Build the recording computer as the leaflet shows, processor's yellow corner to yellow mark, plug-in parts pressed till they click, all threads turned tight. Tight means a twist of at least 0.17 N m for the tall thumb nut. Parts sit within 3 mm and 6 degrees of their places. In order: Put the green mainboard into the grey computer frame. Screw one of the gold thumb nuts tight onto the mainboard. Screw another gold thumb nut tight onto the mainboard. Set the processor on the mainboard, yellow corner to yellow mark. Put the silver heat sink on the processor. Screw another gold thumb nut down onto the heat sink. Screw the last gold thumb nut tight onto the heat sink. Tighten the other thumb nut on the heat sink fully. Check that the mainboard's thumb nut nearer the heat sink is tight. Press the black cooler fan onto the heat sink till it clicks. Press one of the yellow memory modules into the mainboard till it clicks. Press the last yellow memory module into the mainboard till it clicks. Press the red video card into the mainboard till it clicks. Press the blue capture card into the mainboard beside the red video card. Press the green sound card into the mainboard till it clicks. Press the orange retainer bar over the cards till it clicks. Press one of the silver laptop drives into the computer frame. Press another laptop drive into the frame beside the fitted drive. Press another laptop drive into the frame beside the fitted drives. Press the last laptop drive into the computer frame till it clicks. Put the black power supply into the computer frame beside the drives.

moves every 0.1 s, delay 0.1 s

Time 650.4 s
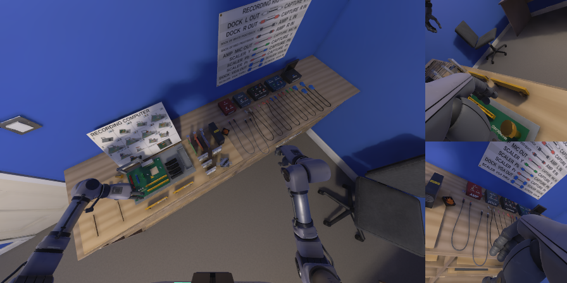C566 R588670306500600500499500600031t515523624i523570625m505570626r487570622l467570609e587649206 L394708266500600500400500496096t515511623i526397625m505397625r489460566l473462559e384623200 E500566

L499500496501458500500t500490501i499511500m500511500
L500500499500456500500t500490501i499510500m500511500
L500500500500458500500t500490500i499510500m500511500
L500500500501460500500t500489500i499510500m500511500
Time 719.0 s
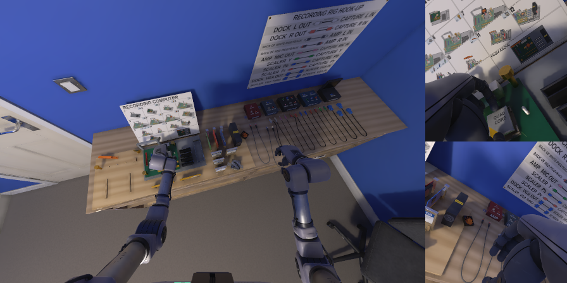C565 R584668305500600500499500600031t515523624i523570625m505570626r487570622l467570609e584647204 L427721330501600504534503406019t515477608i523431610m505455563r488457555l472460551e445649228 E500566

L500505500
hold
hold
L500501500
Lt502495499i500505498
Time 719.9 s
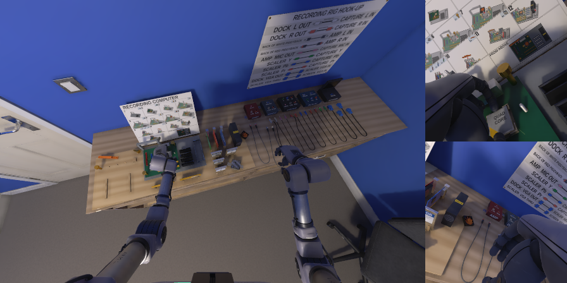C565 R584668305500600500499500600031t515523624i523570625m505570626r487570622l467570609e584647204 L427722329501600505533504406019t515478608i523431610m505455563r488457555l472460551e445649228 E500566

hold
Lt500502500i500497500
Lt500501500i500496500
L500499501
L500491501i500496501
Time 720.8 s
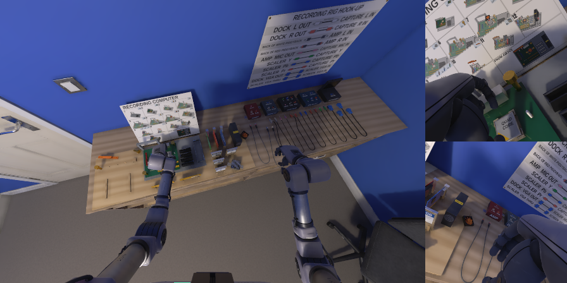C565 R584668305500600500499500600031t515523624i523570625m505570626r487570622l467570609e584647204 L426717329501600505533504406024t515480609i523426610m505455563r488457555l472460551e445650226 E500566

L496453489499500500500t501499500m500500506r500501505l500502505
L494454483498500500500m500500505r500501505l500501504
L493455479m500501504r500501505l500500503
L492456476498500500500
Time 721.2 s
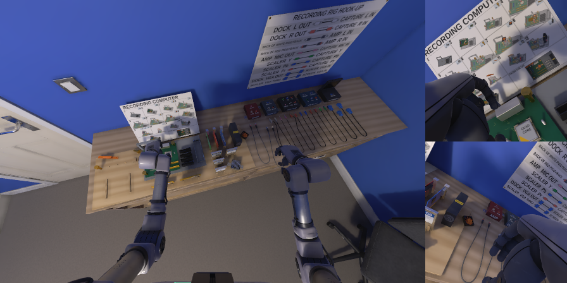C565 R584668305500600500499500600031t515523624i523570625m505570626r487570622l467570609e584647204 L425695325501600504533503406023t516480609i523428610m505456571r489459562l473463557e444651219 E500566

L491456474498500500500m500500501
L491455473497500500500m500500501l500500501
L492457473
L492467477498500500500
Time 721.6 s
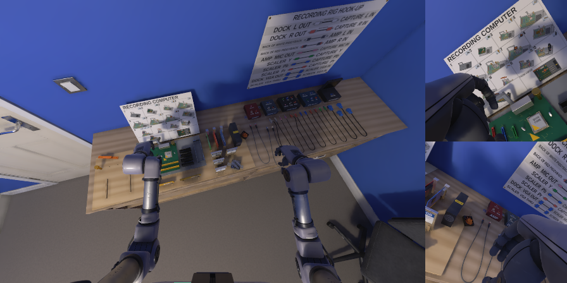C565 R584668305500600500499500600031t515523624i523570625m505570626r487570622l467570609e584647204 L421676314501600502533502406022t516479609i523428610m505457574r489460566l473463559e440651213 E500566

L494479482
L496494490
L498505496499500500500
L499507499
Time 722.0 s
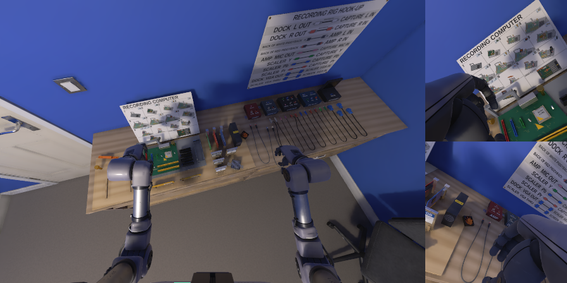C565 R584668305500600500499500600031t515523624i523570625m505570626r487570622l467570609e584647204 L419666306500600501533501406022t516479608i523428610m505457574r489459566l473463560e435651209 E500566

hold
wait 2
Rt500499501i500502501
Rt500492502i501511503m500506501r500495498l500499500
Rt500479502i502519502m500518502r502478485l503486495
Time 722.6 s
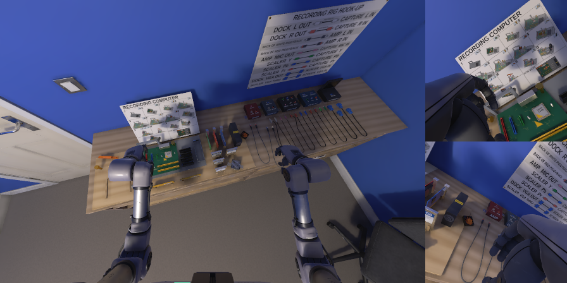C565 R584668305500600500499500600032t515523625i523570626m505570626r487570622l467570609e584647204 L419668306500600500533500406022t516479608i523428610m505457574r489459566l473463560e434651208 E500566

Rt500471499i503528499m500529501r502472467l506470479
Rt501474496i502525496m500529498r501477454l506470462
Rr500493464l503484461
Rr500498482
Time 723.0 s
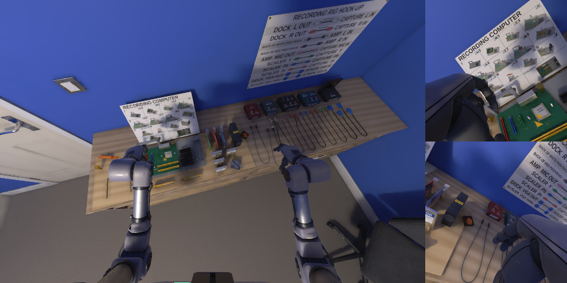C565 R584668305500600500499500600081t514499626i525596627m505593628r489544596l472546596e584647204 L419668306500600500533500406022t516479608i523428610m505457574r489459566l473463560e434651208 E500566

Rr500499494l500501488
Rt500499500r500500496
Rl500500497
hold
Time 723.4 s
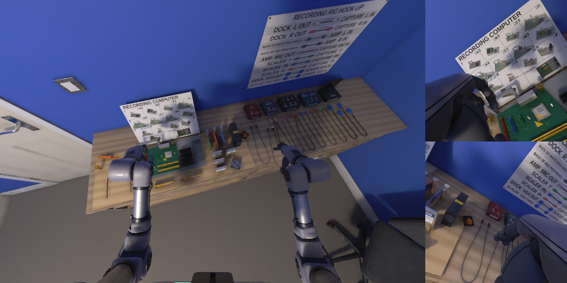C565 R584668305500600500499500600096t515488623i526602625m505606625r489539568l473538561e584647204 L419668306500600500533500406022t516479608i523428610m505457574r489459566l473463560e434651208 E500566

hold
R494505501500495500500t500508502i500499500m500497500
R487511502500488500500t500511501i500496500m500494500
R477518503500481501500t500513501i499494499m500491500
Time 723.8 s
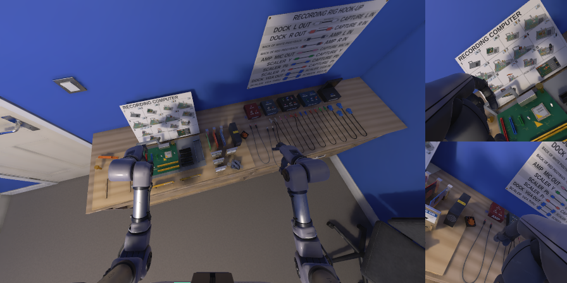C565 R582670305500600500494500600095t515492624i525600626m505604625r489540566l473537560e583647204 L419668306500600500533500406022t516479608i523428610m505457574r489459566l473463560e434651208 E500566

R471523504501475501500t500511500i500494498m500490500
R467526505501472501500t500505500i500496498m500489500
R466527506500470500500t500503500m500494500
R464528506500469501500i500497500m500495500
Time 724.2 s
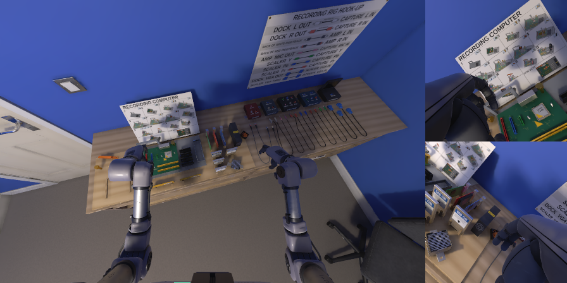C565 R572678307500600501463499593074t515504624i525592625m505593625r489540566l473537560e576649207 L419668306500600500533500406022t516479608i523428610m505457574r489459566l473463560e434651208 E500566

R464529506501469501500t500505500m500499500l500500499
R465529505501469501500t500510500i500494500m500497500r500500498l500500498
R464529506500468501500t500502500i500498500m500499500r500500499l500501500
R464528506500468501500t500497500r500500501l500500501
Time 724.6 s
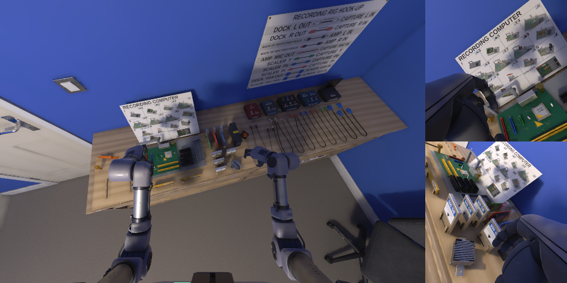C565 R555692309498600501422498563062t515510624i524587625m505589625r489540565l473537559e567651215 L419668306500600500533500406022t516479608i523428610m505457574r489459566l473463560e435651208 E500566

R466528506501470501500i500501500r500500501l500500501
R469529504501474501500
R476526504500480500500
R487522502500488500500
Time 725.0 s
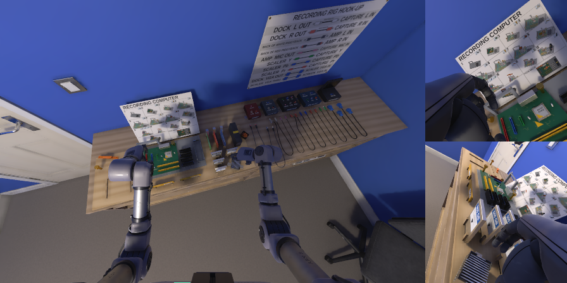C565 R541704311497600500404497527067t515506624i524588625m505588625r489540566l473538560e557649228 L419668306500600500533500406022t516479608i523428610m505457574r489459566l473463560e435651208 E500566

R495516501500495500500
R500509499
hold
hold
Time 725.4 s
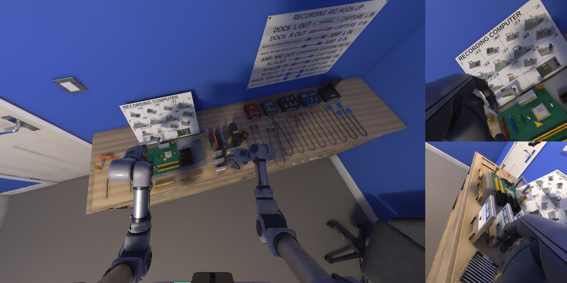C565 R539710312497600500402497519067t515506624i524588625m505588625r489540566l473538560e554648233 L419668306500600500533500406022t516479608i523428610m505457574r489459566l473463560e434651208 E500566

R500500500
R500501500
R499507500501501499500
R499514500501502498500
R499518499500502498500
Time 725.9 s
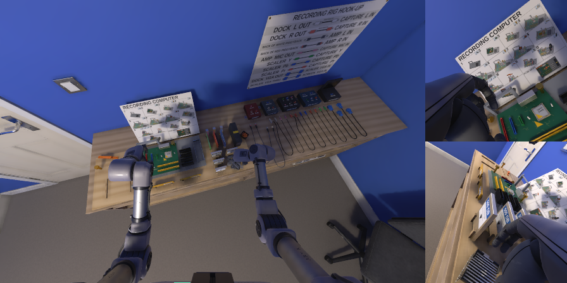C565 R539712312498600500402498520067t515506624i524588625m505588625r489540566l473538560e554648233 L419668306500600500533500406022t516479608i523428610m505457574r489459566l473463560e434651208 E500566

R500517500500501498500
R500515500
R500513500
R500508500
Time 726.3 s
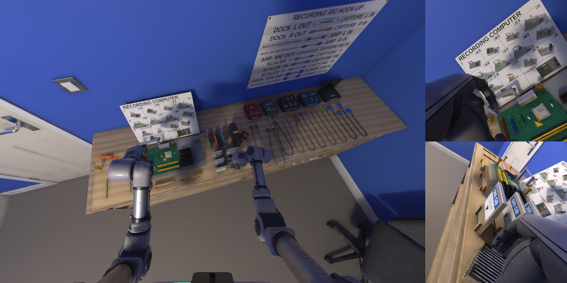C565 R538719312500600500402500521067t515506624i524588625m505588625r489540566l473538560e553647234 L419668306500600500533500406022t516479608i523428610m505457574r489459566l473463560e434651208 E500566

hold
R500500500
Rt500502500i500497500m500498500
Rt500506500i499494500m500495500
hold
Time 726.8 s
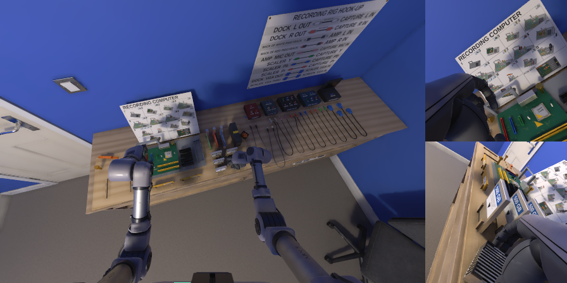C565 R538720312500600500402500521065t515507624i524586625m505587625r489540566l473538560e553647235 L419668306500600500533500406022t516479608i523428610m505457574r489459566l473463560e434651208 E500566

Rt500505500i499494500m500495500
Rt500504500i499495500m500495500
Rt500504500i500499500m500495500
Rt500499500m500495500
Rt500512499i500494500m500495499r500500499l500500499
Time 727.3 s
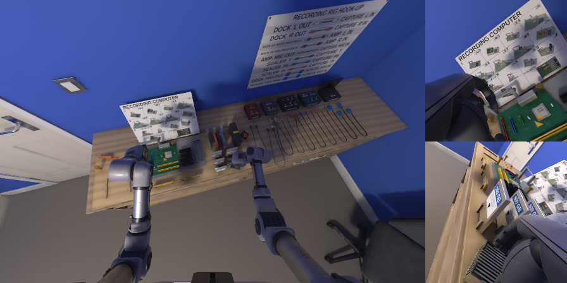C565 R538720312500600500402500521054t515512624i524581625m505580625r489540566l473538560e553647235 L419668306500600500533500406022t516479608i523428610m505457574r489459566l473463560e434651208 E500566

Rt501526495i499486498m500489497r500500497l500500497
Rt503537490i499482497m500484495
Rt503536491r500500497l500500497
Rt503536490i498481496m500482495r500500497l500500498
Rl500500498
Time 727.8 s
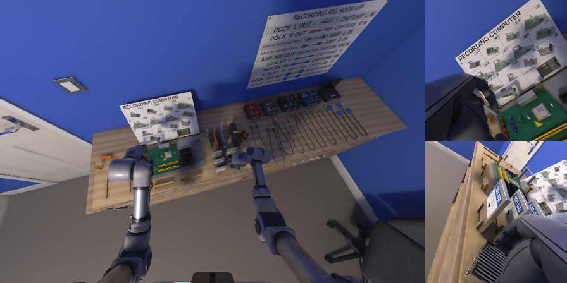C565 R539720312500600500402500521050t515515624i523579625m505580625r489540563l473538557e553647235 L419668306500600500533500406022t516479608i523428610m505457574r489459566l473463560e434651208 E500566

Rr500500497l500500498
hold
R500498501t504536490r500501497l500501498
R500489501
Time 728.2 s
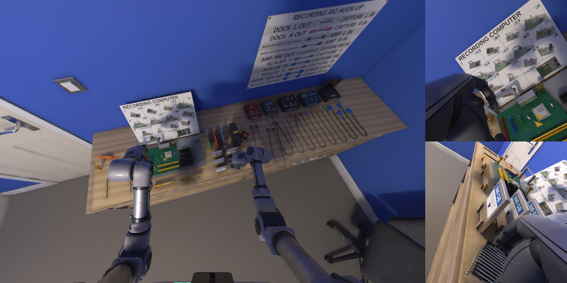C565 R539720312500600500402500521050t515515624i523579625m505580625r489540559l473538554e553647235 L419668306500600500533500406022t516479608i523428610m505457574r489459566l473463560e434651208 E500566

R500477500
R500463500r500501498l500501498
R500451500
R500447501
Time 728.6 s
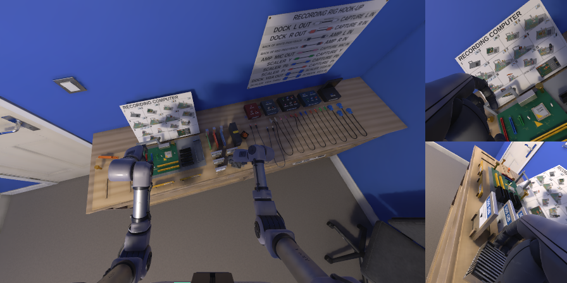C565 R538708312500600501402500521050t515515624i523579625m505579625r488542557l473539552e553648232 L419668306500600500533500406022t516479608i523428610m505457574r489459566l473463560e434651208 E500566

R500451500
R500461499
R500473500
R500487500
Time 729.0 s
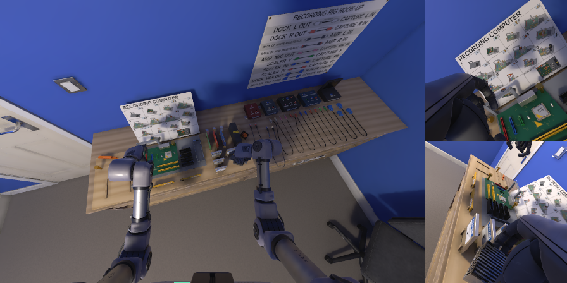C565 R539691312500600501402500521050t515515624i523579625m505579625r488542556l472539551e552648231 L419668306500600500533500406022t516479608i523428610m505457574r489459566l473463560e434651208 E500566

hold
hold
hold
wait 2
B501506502
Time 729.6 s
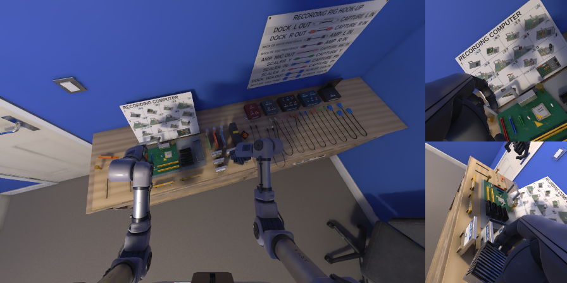C565 R539688312500600500402500521050t515515624i523579625m505579625r488542556l472539551e552648231 L419668306500600500533500406022t516479608i523428610m505457574r489459566l473463560e434651208 E500566

B504515506
B506527512
B508537516
B510547520
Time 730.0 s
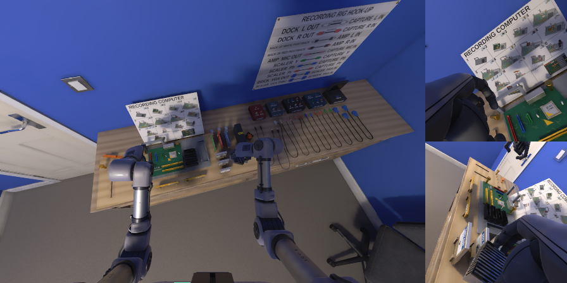C566 R537693309500600500402500522050t515515624i523579625m505579625r488542556l472539551e549652229 L417673304500600500533500406022t516479608i523428610m505457574r489459566l473463560e432655206 E500566

B512554523
B513560526
B514565528
B514566529
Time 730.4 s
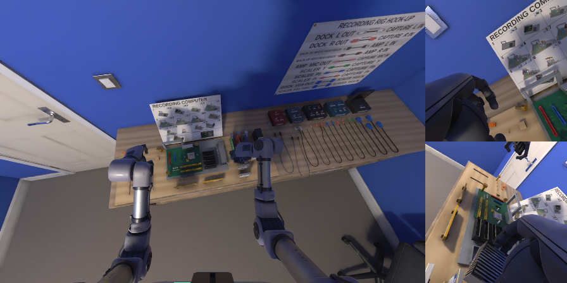C566 R533690313500600500402500519050t515515624i523579625m505579625r488542556l472539551e552650231 L413670304500600500535500407022t516479608i523428610m505457574r489459566l473463560e435653207 E500566

B514567530
B513565529
Rt505536490i498481497r500501500l500501500 B513563527
B512557525
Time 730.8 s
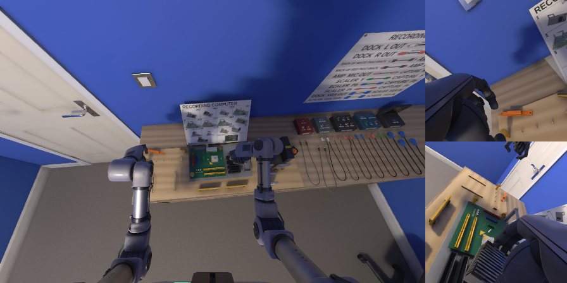C566 R533689312500600500402500520050t515515624i523579625m505579625r488542556l472539551e551649230 L413669305500600500534500406022t516479608i523428610m505457574r489459566l473463560e433652207 E500566

B511550522
B509542518
B507532514
B505522510
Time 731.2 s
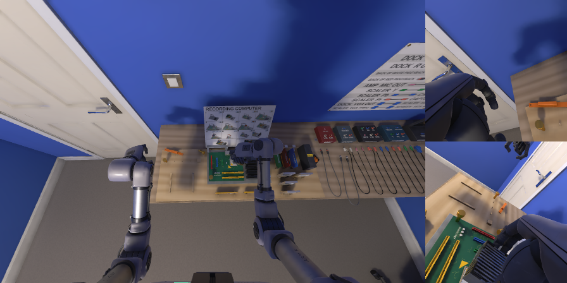C566 R537689312500600500402500520050t516515624i523579625m505579625r488543556l472540551e553649232 L417669305500600500535500406022t516479608i523428610m505457574r489459566l473463560e436652207 E500566

B503511505
hold
hold
hold
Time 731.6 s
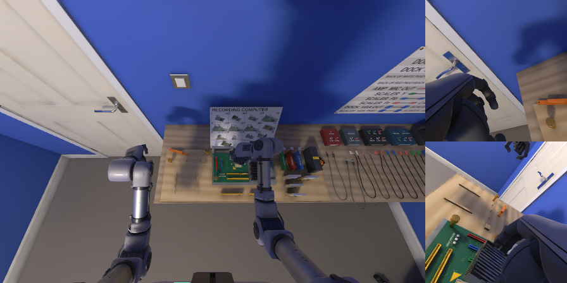C566 R537690310500600500402500521050t516515624i523579625m505579625r488543556l472540551e550650229 L417670304501600500533500406022t516479608i523428610m505457574r489459566l473463560e433653206 E500566

hold
hold
R502505501500496500500
R504512502500492500500
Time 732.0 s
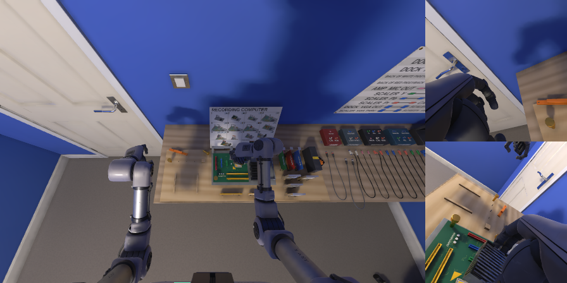C565 R538690314500600500402500520050t516515624i523579625m505579625r488543556l472540551e552650234 L418670306500600500535500406022t516479608i523428610m505457574r489459566l473463560e435653209 E500566

R507522502500489500500
R507529502500488500500
R506533502500490500500
R504533502500493500500
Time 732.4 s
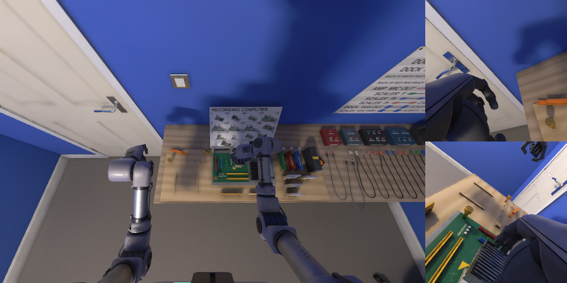C565 R541699314500600500400500506050t516515624i523579625m505579625r488543556l472540551e555649238 L418670306500600500535500406022t516479608i523428610m505457574r489459566l473463560e435653209 E500566

R502527501
R501517500
R500508500
hold
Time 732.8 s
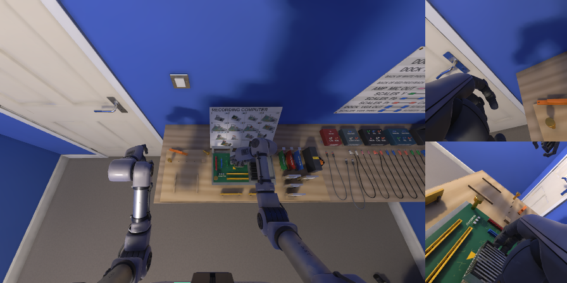C566 R540710311500600500400500500050t516515624i523579625m505579625r488543556l472540551e554647237 L417670304500600500533500406022t516479608i523428610m505457574r489459566l473463560e433653206 E500566

R500500500
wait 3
Rt502536490m500483496
R501499499
hold
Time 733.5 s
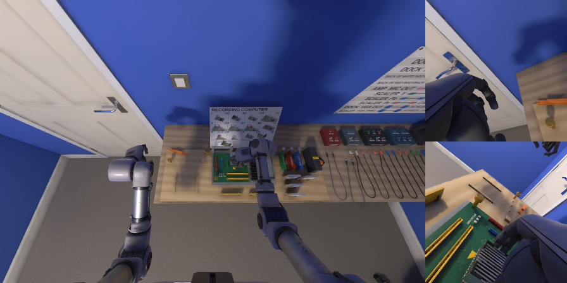C566 R540711311500600500400500501050t516515624i523579625m505579625r488543556l472540551e554647237 L417670304500600500533500406022t516479608i523428610m505457574r489459566l473463560e433653206 E500566

R501500500
hold
hold
R500500500
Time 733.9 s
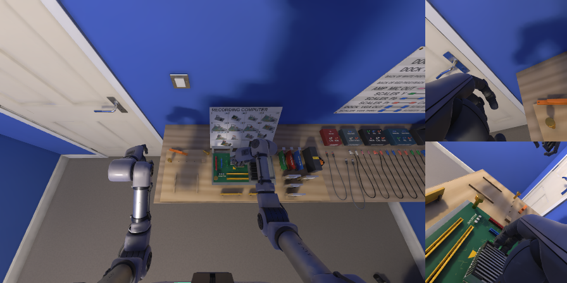C566 R541711311500600500400500501050t514515624i523579625m505580625r488543556l472540551e554647237 L417670304500600500533500406022t516479608i523428610m505457574r489459566l473463560e433653206 E500566

R499502500
R499504501
R500505501t505536490m500482495
R500505501
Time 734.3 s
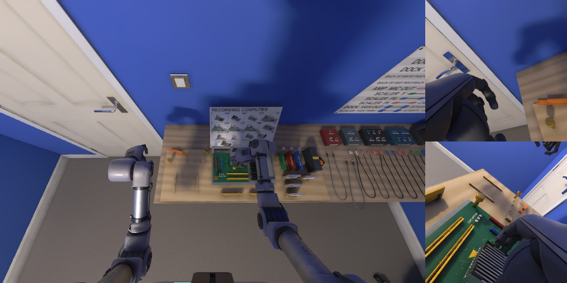C566 R541712311500600500400500501050t514515624i523579625m505580625r488543556l472540551e554647237 L417670304500600500533500406022t516479608i523428610m505457574r489459566l473463560e433653206 E500566

R500505500
R500505500
R500505500
R500505500
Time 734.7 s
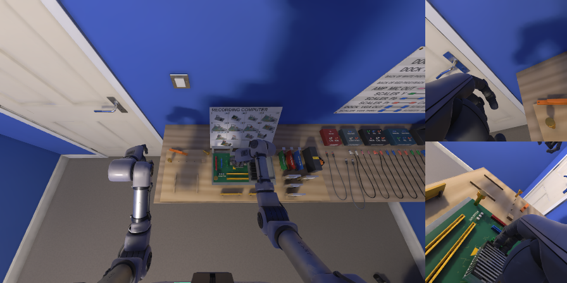C566 R541714311500600500400500501050t515515624i523579625m505579625r488543556l472540551e554647238 L417670304500600500533500406022t516479608i523428610m505457574r489459566l473463560e433653206 E500566

R500503500
hold
R500501500
hold
Rt503533492i499482497m500484496
Rt501515498i499492499m500493499
Rt499500500i500501500m500500501
Rt500499500m500501500
Ri500501500
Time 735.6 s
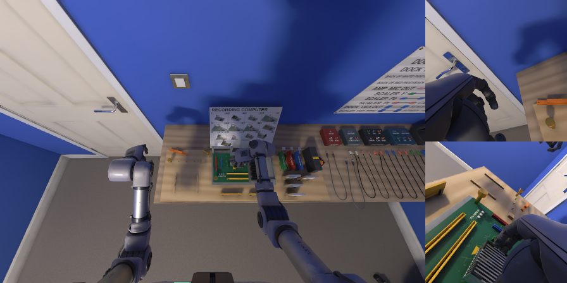C566 R541716311500600500400500501052t515513624i523580625m505580626r488543556l472540551e554647238 L417670304500600500533500406022t516479608i523428610m505457574r489459566l473463560e433653206 E500566

Rt501500500m500501499
Rt500499500i500502500m500502500
Rt500495500i501506500m500506500r500499502l500499501
Rt500493499i501507500m500506500r500499505l500499504
Rt500496500i500503500m500503500r500497506l501498505
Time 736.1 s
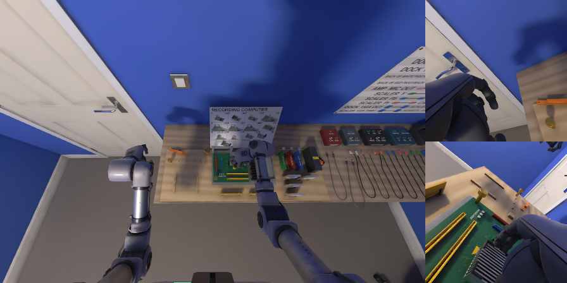C566 R541716311500600500400500501058t516511624i524584625m505584625r488543556l472540551e554647238 L417670304500600500533500406022t516479608i523428610m505457574r489459566l473463560e433653206 E500566

Rt499500500r500498506l500498506
R500493500i500498500m500498500r500499505
R500484500i500498500l500500503
R502472500500502500500t500501500r500500502
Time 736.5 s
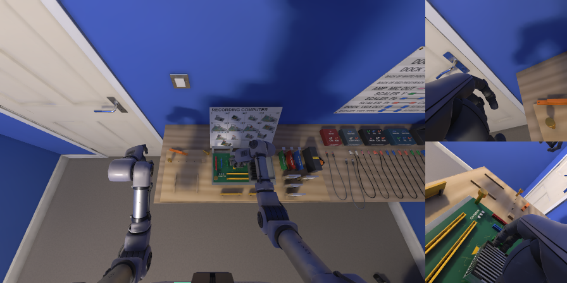C566 R541715311500600500400500501064t515507624i524587625m505587625r489540564l473537558e554647238 L417670304500600500533500406022t516479608i523428610m505457574r489459566l473463560e433653206 E500566

R505462499500504500500l500500501
R511459498500509500500
R517461497499515500500
R524465495499522500500
